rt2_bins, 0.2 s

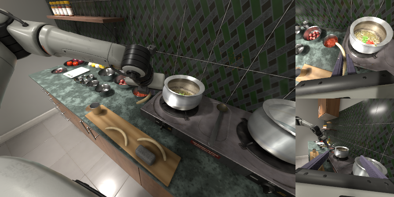R 307 -341 365, 74 67 -7, 67 -74 0, 128. L 527 180 247, 61 9 -79, 14 -99 0, 14. Base. Head 23 40. Camera 148 33 547, 70 30 -64, 39 -92 0

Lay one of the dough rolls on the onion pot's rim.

0 128 128 128 128 128 128 0 136 110 142 128 128 81 229 128 128 128 128 128
